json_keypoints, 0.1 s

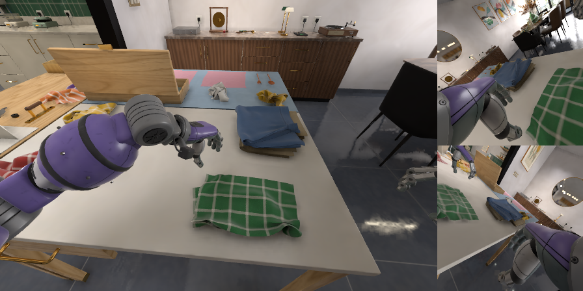R 418 -434 911, 16 8 -98, 89 42 18, 55, tips 15 12 124, 21 81 125, 4 82 125, -12 82 122. L 527 57 914, 11 -8 -99, -81 56 -14, 55, tips 15 -12 124, 21 -82 125, 4 -82 125, -12 -82 122. Base. Head 4 42. Camera 187 4 1258, 74 5 -67, 7 -100 0
{"right": {"points": [398.5, -443.2, 1029.4, 384.5, -449.4, 904.6, 451.2, -418.3, 918.0], "thumb": [15.2, 11.8, 124.5], "index": [21.2, 81.4, 125.4], "middle": [3.8, 81.8, 125.4], "ring": [-12.3, 82.0, 121.7]}, "left": {"points": [513.2, 66.4, 1032.5, 496.4, 78.1, 908.4, 557.4, 35.7, 918.9], "thumb": [15.1, -11.8, 124.4], "index": [21.1, -81.7, 125.1], "middle": [3.8, -81.9, 125.3], "ring": [-12.5, -82.1, 121.6]}, "base": [0.0, 0.0, 0.000], "head": [0.070, 0.732]}

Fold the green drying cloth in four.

{"right": {"points": [398.5, -441.6, 1030.1, 384.3, -448.1, 905.4, 451.3, -416.9, 918.7], "thumb": [15.3, 11.6, 124.5], "index": [21.2, 81.6, 125.4], "middle": [3.8, 82.0, 125.5], "ring": [-12.3, 82.2, 121.7]}, "left": {"points": [513.1, 68.0, 1032.4, 496.2, 79.6, 908.3, 557.5, 37.1, 918.9], "thumb": [15.2, -11.6, 124.4], "index": [21.1, -81.9, 125.1], "middle": [3.8, -82.1, 125.3], "ring": [-12.4, -82.3, 121.6]}, "base": [-2.2, -23.1, 0.000]}
